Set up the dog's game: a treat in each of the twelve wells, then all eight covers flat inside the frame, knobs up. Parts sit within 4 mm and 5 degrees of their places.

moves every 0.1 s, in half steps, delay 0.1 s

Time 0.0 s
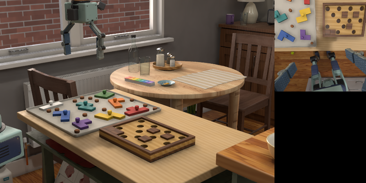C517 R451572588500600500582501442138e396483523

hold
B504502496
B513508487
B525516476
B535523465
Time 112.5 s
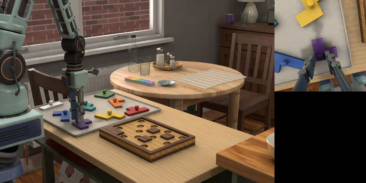C517 R439637618500600500564500423032e417490581

R500506500500500500500
R500502500
hold
hold
R500500500500500500481
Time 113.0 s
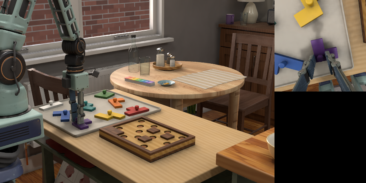C517 R439639618499600500564500423032e419491583

hold
hold
hold
R503498499
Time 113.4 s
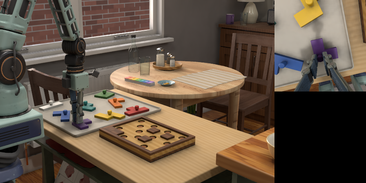C517 R439639618499600500564500423016e419491583

R512486493
R527472485500500500495
R550454473500498500500
R570444465
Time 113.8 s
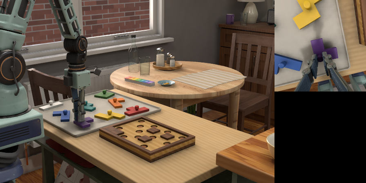C517 R442635616499600500564500423016e418489580

R580452457500498500500
R582472454498496499500
R582488457
R582498457498498499500
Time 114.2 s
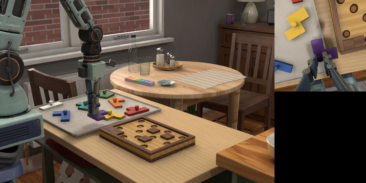C517 R458626608499600500566501425016e418487571

R581504456499498497500
R576510459499496497500
R556514470
R536514483
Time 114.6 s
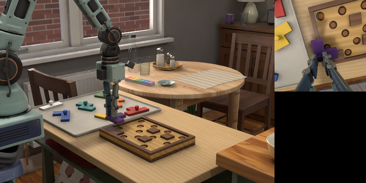C517 R475626598499600500567500426016e427490569

R517508492
hold
hold
hold
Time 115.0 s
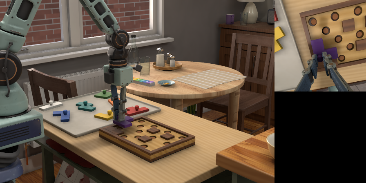C517 R480628596500600500568500426016e430491569

hold
R500510500
R500520500502500501500
R500520500
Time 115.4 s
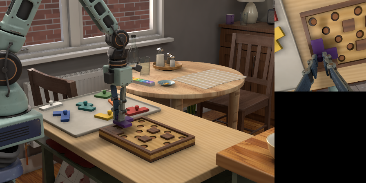C517 R480629596500600500568500426016e431492570

R500514500
R497510501
R497510501
hold
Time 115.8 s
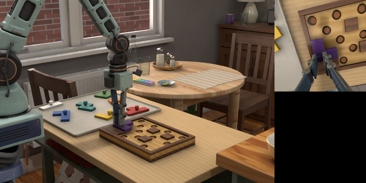C517 R480633596500600500567501426016e433493570

hold
hold
R500500500499500502510
R500500500499500502509
